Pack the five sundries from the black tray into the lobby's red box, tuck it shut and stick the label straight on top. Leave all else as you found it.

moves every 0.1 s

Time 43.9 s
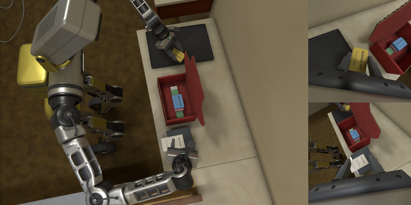C572 R528750292508575566599500488054e455728241 L529775401555573460441501419047e454723478

L483490462499521501500e513491491
L489492459500520501500e519494486
L492494450500522500500
L495496444500523500500
L500499443500522500500
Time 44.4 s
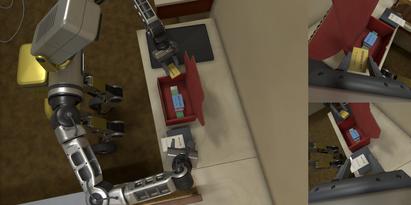C572 R528750292508575566599500488054e455728241 L523771376534574441413500450047e466720468

L504502444500520500500
L507504445500518500500
L508504452499515500500
L507504463499511500500
L505502477500507499500
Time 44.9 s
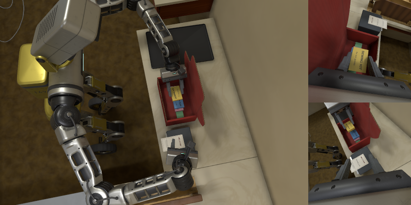C572 R528751292508575566599500488054e455728241 L526772349514573433402499479047e480726446

L502501490
hold
hold
hold
hold
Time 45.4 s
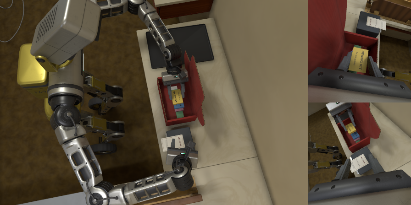C572 R528750292508575566599500488054e455728241 L527773346513574433402500481047e481726443

L504513498
L508526496500501500500
L507528496
L503521498
L501512500
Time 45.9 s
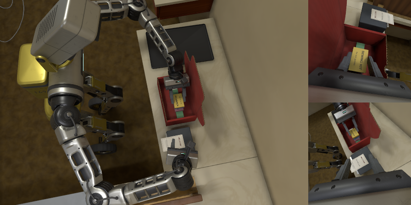C572 R528750292508575566599500488054e455728241 L529784345512574433402500482047e481732439

hold
hold
hold
L500500500500500500514
hold
hold
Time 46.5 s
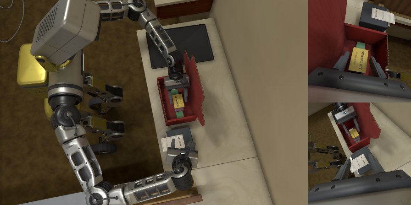C572 R528750292508575566599500488054e455728241 L530784345512574433402500482061e481733439

hold
R507500505500499500500 L499491502500500500493
R519501512499498500500 L497475507
R531502519499496500500 L495462516500500498500
R539501525498495500500 L493456526500500497500e493473529
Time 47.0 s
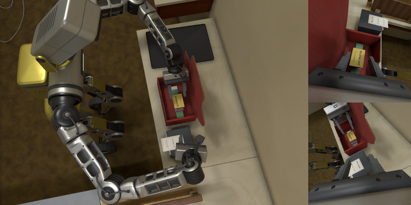C572 R538751298505575566600500492054e464730247 L528772350514573433402502482054e480728444

R538501525498496500500 L491454532500500497500e488472534
R531501520498497500500 L490453535500500497500
R520501511499498500500 L491453536500500496500
R509501504499499499500 L494453537500501495500
L498455537500501495500
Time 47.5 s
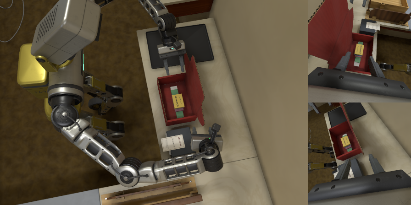C572 R549751305502577564600500497054e479728261 L524747369520572433402510482054e471715462

R500500500 L504456536500500494500
L511461530500500494500
L519469519500500495500
L524476509500500496500
L526481501500500497500
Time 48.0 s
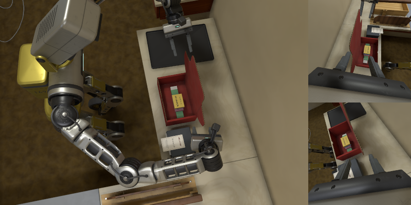C572 R549751305502577564600500497054e479728261 L531730380526570433403519482054e467709467

L520487499500500498500
L510494499
hold
hold
hold
R500507507 L502507494
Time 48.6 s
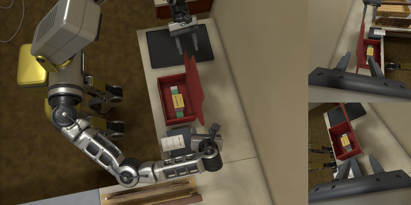C572 R549751305502577564600500497054e479728261 L537726380527569433404521482054e470708463

R500515514 L504513489
R500520517 L506516486
R500519516 L506516486
R500517515 L505515487e506503492
R500515513 L505512489e505501493
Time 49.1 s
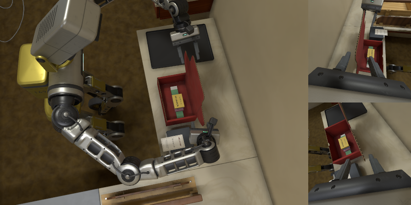C572 R550760313502577564600500497054e479733263 L539734374527569433404520482054e473710459

R499509508 L503506493
hold
R500500500
hold
R500500500500500500460 L500500500500500500460
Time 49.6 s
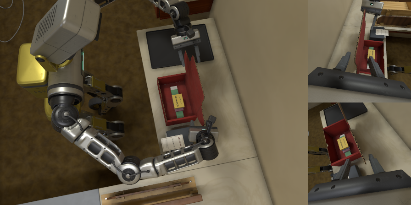C572 R549763315502577564600500497054e479733263 L540736371527569433404521482053e474711458

R500500500500500500460 L500500500500500500460
R500500500500500500460 L500500500500500500461
R500500500500500500482
hold
hold
L500500500500500498500
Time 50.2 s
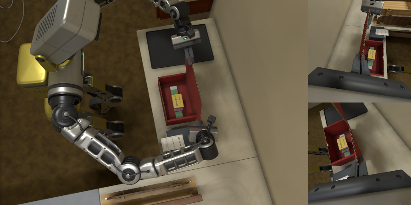C572 R549763315502577564600499497002e479733263 L540736371527569433404520482002e474711458

L498500500501500492500
L496501500503500484500
L495502500504500478500
L495503500505500476500
L495503500505500475500
